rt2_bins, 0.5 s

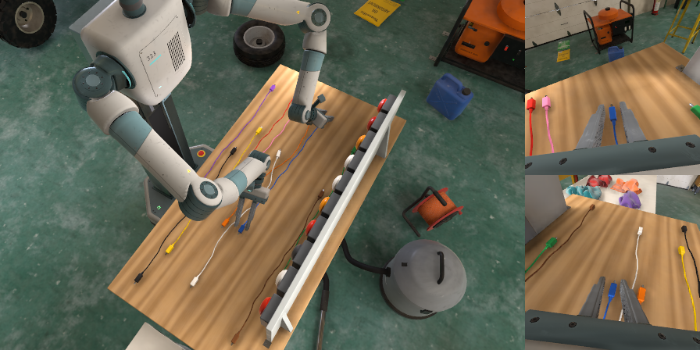R 521 -217 47, 12 -69 -71, -98 -17 0, 32. L 567 396 45, 22 67 -71, 95 -31 0, 32. Base. Camera 876 -607 1446, -25 39 -89, 85 52 -2

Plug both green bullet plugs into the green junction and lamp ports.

0 203 93 152 127 128 172 190 184 78 153 129 128 102 192 128 128 128
